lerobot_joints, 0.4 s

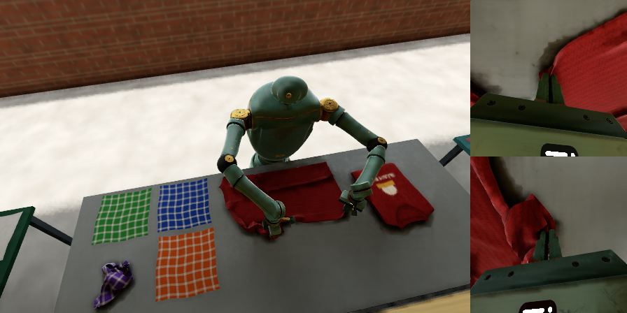R joints 108 24 -109 70 -109 85 -71, 646 -176 842, 11 -1 -99, 99 3 11, 4. L joints 91 40 -83 86 115 -108 37, 577 237 827, 0 1 -100, -68 -73 0, 4. Torso joints 222. Base. Camera 1024 -358 1955, -62 5 -78, 13 99 -4
{"right_j1.pos": 108.2, "right_j2.pos": 24.5, "right_j3.pos": -109.0, "right_j4.pos": 69.8, "right_j5.pos": -109.3, "right_j6.pos": 84.6, "right_j7.pos": -71.5, "right_grip.pos": 4, "left_j1.pos": 90.8, "left_j2.pos": 40.2, "left_j3.pos": -82.6, "left_j4.pos": 86.3, "left_j5.pos": 114.6, "left_j6.pos": -107.8, "left_j7.pos": 37.3, "left_grip.pos": 3, "t1.pos": 222.4, "forward.pos": 0.0, "left.pos": 0.0, "turn_left.pos": 0.0}

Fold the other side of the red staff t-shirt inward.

{"right_j1.pos": 106.5, "right_j2.pos": 23.8, "right_j3.pos": -107.6, "right_j4.pos": 63.0, "right_j5.pos": -111.4, "right_j6.pos": 77.9, "right_j7.pos": -73.1, "right_grip.pos": 5, "left_j1.pos": 91.2, "left_j2.pos": 39.6, "left_j3.pos": -82.4, "left_j4.pos": 84.8, "left_j5.pos": 115.1, "left_j6.pos": -108.3, "left_j7.pos": 36.6, "left_grip.pos": 5, "t1.pos": 222.5, "forward.pos": 0.1, "left.pos": 0.0, "turn_left.pos": 0.0}
